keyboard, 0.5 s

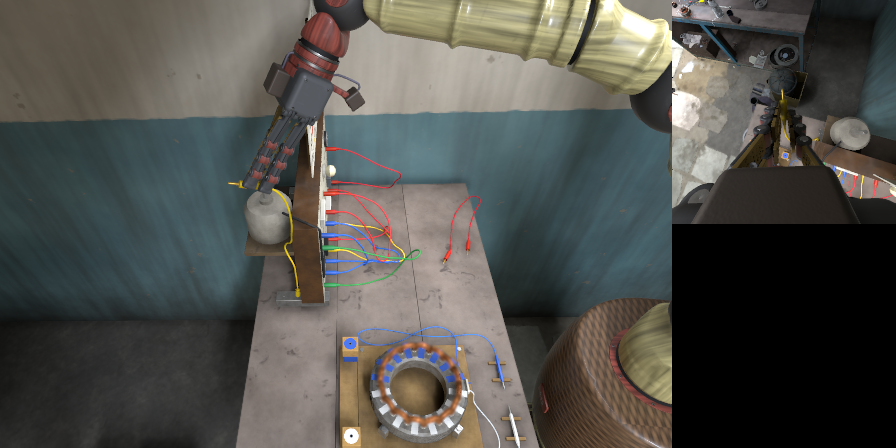R -132 445 523, -49 82 -28, -32 13 94, 9. Base. Camera 984, -2 73 69, 100 3 0

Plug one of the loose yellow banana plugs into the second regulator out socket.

> d6 r47 w35 i1 e11 j5 x9
